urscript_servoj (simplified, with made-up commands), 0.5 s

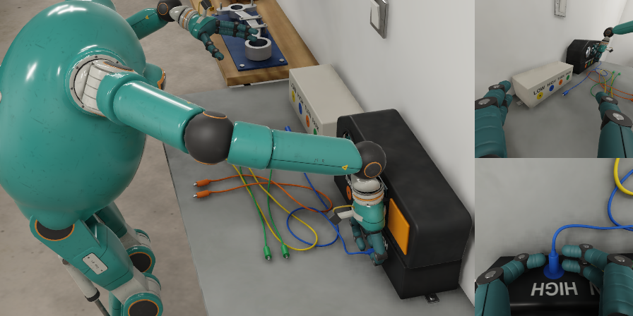R joints 84 87 -83 70 104 -67 -91, 526 -547 34, 9 0 -100, -2 100 0, 21, tips 0 -20 129, 12 19 130, -12 18 130. L joints 5 45 18 140 -97 48 -113, 412 195 177, 64 -74 -22, -76 -65 -2, 126, tips 0 75 145, 12 -74 147, -12 -74 147. Torso joints 438. Base. Camera 42 -1700 1097, 15 82 -55, 98 -21 -4
right: servoj([1.4744, 1.5202, -1.4455, 1.2227, 1.8227, -1.1736, -1.5861])
right: rq_move(212)
right: set_thumb([0.000, -0.020, 0.129])
right: set_index([0.012, 0.019, 0.130])
right: set_middle([-0.012, 0.018, 0.130])
left: servoj([0.0958, 0.7868, 0.3060, 2.4494, -1.6895, 0.8373, -1.9751])
left: rq_move(0)
left: set_thumb([0.000, 0.075, 0.145])
left: set_index([0.012, -0.074, 0.147])
left: set_middle([-0.012, -0.074, 0.147])
set_torso([0.438])
set_base([0.000, 0.000, 0.0000])

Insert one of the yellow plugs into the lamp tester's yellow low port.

right: servoj([1.5138, 1.6745, -1.4028, 1.5715, 1.7560, -1.1861, -1.4541])
right: set_middle([-0.012, 0.019, 0.130])
left: servoj([0.0969, 0.7870, 0.3049, 2.4485, -1.6901, 0.8374, -1.9748])
